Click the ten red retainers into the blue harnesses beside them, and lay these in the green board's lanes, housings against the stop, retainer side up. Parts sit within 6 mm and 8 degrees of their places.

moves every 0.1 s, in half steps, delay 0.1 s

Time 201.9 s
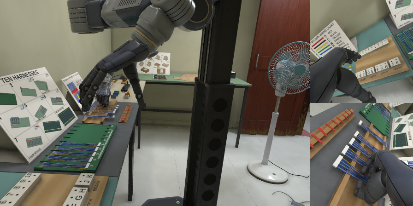C517 R429602561500600500500500400008t518530606i518563608m507544568r490540560l479541555e492513584 L480534363500600500598500520096t515512623i521394624m504394625r487393622l472396602e451486413

R503476497
R502460492
R501460473501500502500e511476513
R501468449e508482510
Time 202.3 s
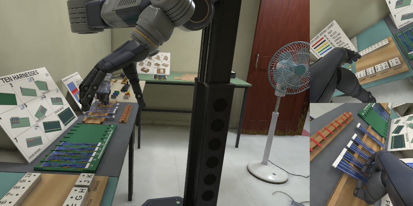C517 R429596560499600500500500400008t518530606i518562608m507544566r490541560l478541554e494510586 L480534363500600500598500520096t515512623i521394624m504394625r487393622l472396602e451486412

R502482422499500502500e503496503
R501494403499498504500e495504497
R501498397e485508494
R501498395499500502500e479510492
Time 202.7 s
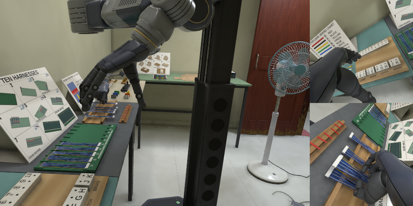C517 R430593542497600500501500400008t518530606i518562608m507544566r490541560l478541554e493510586 L480534363500600500598500520096t515512623i521394624m504394625r487393622l472396602e451486413

R501498395e472510490
R501498395499500502500e464510488
R501498397499500504500e459510485
R501498397499500504500e451510481
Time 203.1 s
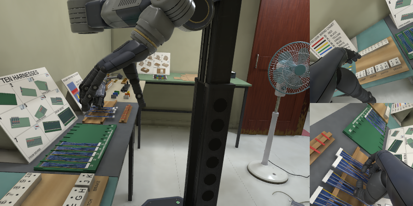C517 R430593519497600500501500400008t518530606i518562608m507544566r490541560l478541554e486512583 L480534363500600500598500520096t515512623i521394624m504394625r487393622l472396602e451486413

R501498395e445510475
R501498395499500504500e440512469
R501498397e437512464
R501498397e435512458
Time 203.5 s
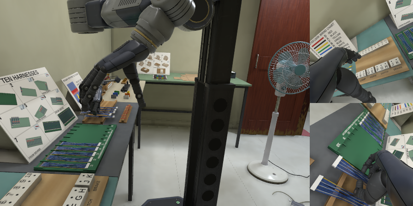C517 R430593496495600500501500400008t518530606i518562608m507544566r490541560l478541554e473514577 L480534363500600500598500520096t515512623i521394624m504394625r487393622l472396602e451486412

R501498397499500504500e433514449
R501498397
R501498397499500504500
R501498397
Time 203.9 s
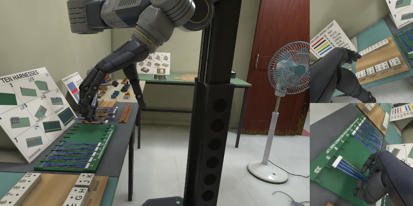C517 R430593473493600500502500400008t518530606i518562608m507544566r490541560l478541554e459517564 L480534363500600500598500520096t515512623i521394624m504394625r487393622l472396602e451486412

R502500399499500502500e447516426
R502504409499500504500
R502518432
R501532459499500504500
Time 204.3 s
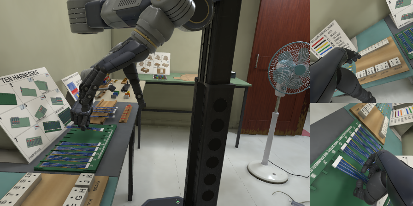C517 R431594452491600500502500400008t518530606i518562608m507544566r490541560l478541554e451521549 L480534362500600500598500520096t515512623i521394624m504394625r487393622l472396602e451486412

R501538482
R501536496
R503522503499500502500
hold
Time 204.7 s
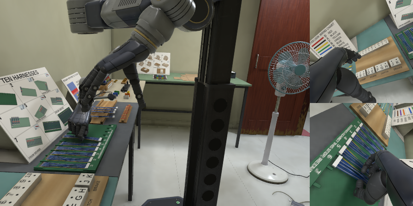C517 R431602449490600500502500400008t518530606i518562608m507544566r490541560l478541554e452525545 L480534363500600500598500520096t515512623i521394624m504394625r487393622l472396602e451486412

hold
hold
R502500499500496500500
R503500495500492500500
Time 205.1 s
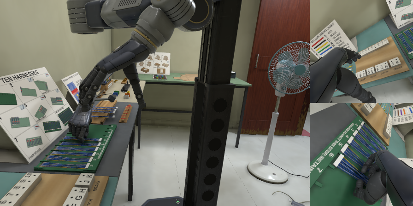C517 R431602448490599500503500400008t518530606i518562608m507544566r490541560l478541554e452525545 L480534363500600500598500520096t515512623i521394624m504394625r487393622l472396602e451486412

R505500497
R506498500
R510498501
R510500503
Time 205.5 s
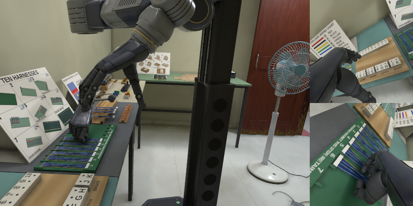C517 R432602448490599499505500400008t518530606i518562608m507544566r490541560l478541554e451525545 L480534362500600500598500520096t515512623i521394624m504394625r487393622l472396602e451486412

hold
R504498501
hold
hold
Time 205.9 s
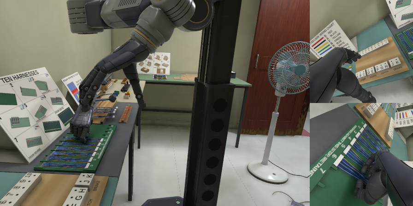C517 R432602448490599499505500400008t518530606i518562608m507544566r490541560l478541554e452525545 L480534363500600500598500520096t515512623i521394624m504394625r487393622l472396602e451486412

hold
hold
hold
R504500501
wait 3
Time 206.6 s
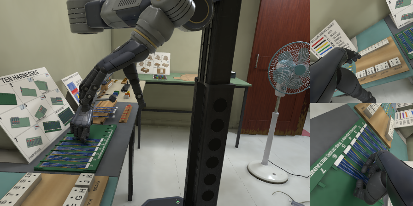C517 R432603448490599499505500400008t518530606i518562608m507544566r490541560l478541554e452525545 L480534363500600500598500520096t515512623i521394624m504394625r487393622l472396602e451486412

R502496501i500498499
R502494501t501500500i500500501
R502492501501500498500t500498500i500502500
R501488502t500496501i500503500e490488499
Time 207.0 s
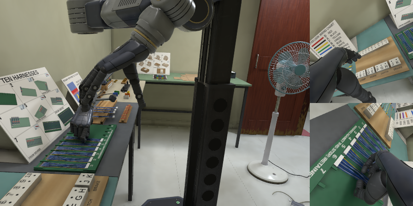C517 R433602448490600500505500400008t518530606i518562608m507544566r490541560l478541554e451525545 L480534363500600500598500520096t515512623i521394624m504394625r487393622l472396602e451486412

R500474506501500498500t499495500i499506499m500500501r500500501l500500501
R500462515t499497500m500500504r500500502l500500502
R502466538499500498500m500500506
R501478565m500500505r500500502l500500502
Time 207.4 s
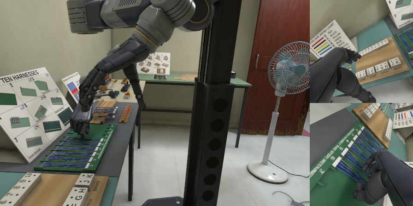C517 R433596451492600500505500400016t517525607i517568607m507543569r490541561l478541556e451521550 L480534362500600500598500520096t515512623i521394624m504394625r487393622l472396602e451486412

R501490589501500498500m500500504r500500502
R500496601r500500502l500500502e541478569
R501498604501500496500r500500502e548478567
R501500604501502496500r500500502e556482563
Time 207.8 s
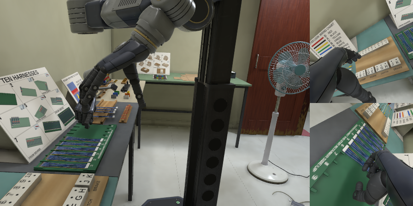C517 R432594470493600499505500400016t517525607i517569607m507543574r490541564l478541558e461517566 L480534363500600500598500520096t515512623i521394624m504394625r487393622l472396602e451486412

R501500604r500500502l501499501e560486555
R501500604501500498500l501498501e561486550
R501500604501500496500l501499501
R499500603
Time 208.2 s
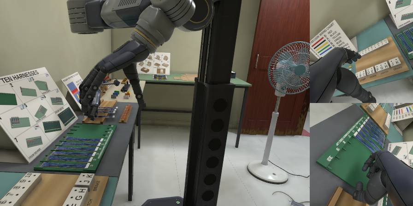C517 R431594493495600499504500400016t517525607i517569607m507543574r490541566l479539559e475514578 L480534363500600500598500520096t515512623i521394624m504394625r487393622l472396602e451486412

R499498603501502498500
R501498604e550486524
R501500604501500496500e538484519
R502500602e534492513
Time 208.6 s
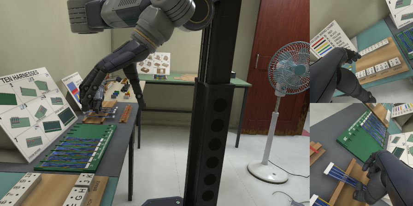C517 R431594516496600499503500400016t517525607i517569607m507543574r490541566l479539559e487511584 L480534363500600500598500520096t515512623i521394624m504394625r487393622l472396602e451486412

R500500601e530492512
R500500601501502498500e522490510
R500500599501502496500e515492506
R501504589e508496502
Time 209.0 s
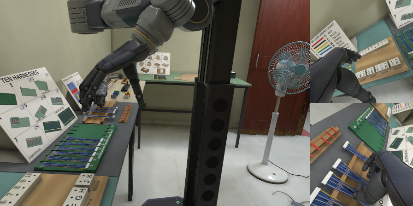C517 R430594539498600499503499400016t517525607i517569607m507543574r490541566l479539559e493510586 L480534363500600500598500519096t515512623i521394624m504394625r487393622l472396602e451486412

R502514563e494502498
R501522533502500499500e491508495
R503516511
hold
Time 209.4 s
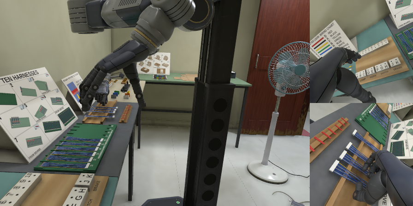C517 R430598551499600500503500400016t517525607i517569607m507543574r490541566l479539559e492511586 L480534363500600500598500520096t515512623i521394624m504394625r487393622l472396602e451486412

R502500499
hold
hold
R501506498
R501514498500502500500
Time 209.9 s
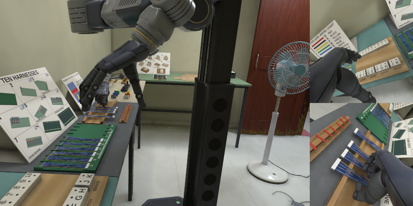C517 R430598551499600500503500400016t517525607i517569607m507543574r490541566l479539559e492511585 L480534363500600500598500520096t515512623i521394624m504394625r487393622l472396602e451486412

R500516500
R502514501
R502508499500500500500
hold
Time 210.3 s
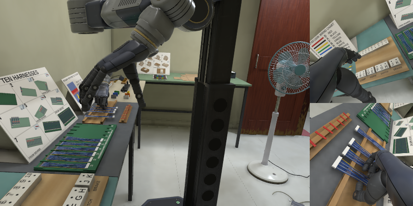C517 R430602551500600500502500400016t517525607i517569607m507543574r490541566l479539559e492513584 L480534363500600500598500520096t515512623i521394624m504394625r487393622l472396602e451486412

hold
hold
hold
hold
R501498498
